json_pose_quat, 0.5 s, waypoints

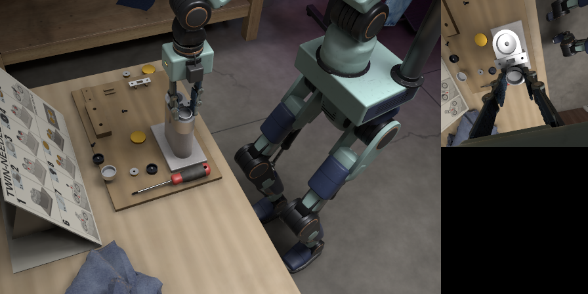R 508 -34 985, 0 1 -100, -99 15 0, 34. Camera 959 657 1851, -41 -49 -77, -83 55 9
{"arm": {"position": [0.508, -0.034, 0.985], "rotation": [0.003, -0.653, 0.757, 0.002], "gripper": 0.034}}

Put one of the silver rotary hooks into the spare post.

{"arm": {"position": [0.508, -0.034, 0.983], "rotation": [0.001, -0.653, 0.757, 0.005], "gripper": 0.049}}
